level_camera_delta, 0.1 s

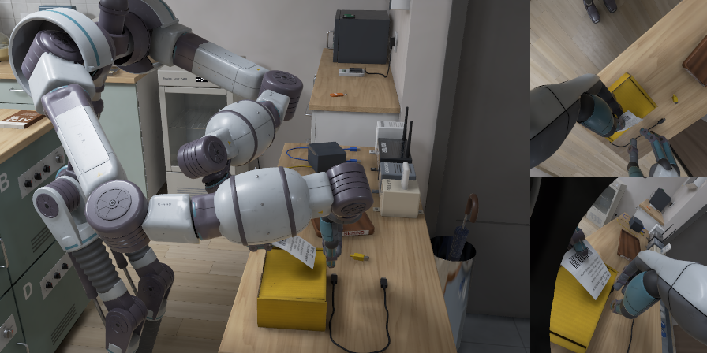R 147 685 1069, 0 100 0, 9 0 100, 24, tips 22 35 153, 30 80 155, 6 80 154. L 21 652 1100, 89 41 -18, 38 -91 -17, 0, tips 21 -48 153, 29 -64 154, 6 -65 153. Base. Camera 820, 0 42 91, 100 0 0

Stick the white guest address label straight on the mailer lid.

R500500501500500500501t500500500i500500500m499500500 L506521488499502500500t501491497i500506498m500501500 B500500500
